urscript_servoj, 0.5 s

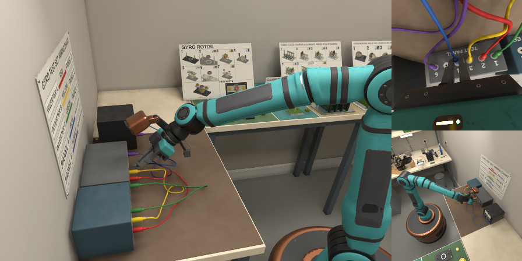R joints 21 4 114 53 32 -73, 774 -179 66, 72 17 -67, -23 97 0, 11. Base. Camera 638 604 663, -4 -86 -51, -100 3 4
servoj([0.3733, 0.0620, 1.9832, 0.9279, 0.5532, -1.2788])
rq_move(229)
set_base([0.000, 0.000, 0.0000])

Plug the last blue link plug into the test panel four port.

servoj([0.3672, 0.0717, 1.9782, 0.9395, 0.5334, -1.2730])
rq_move(255)
set_base([0.000, 0.000, 0.0006])
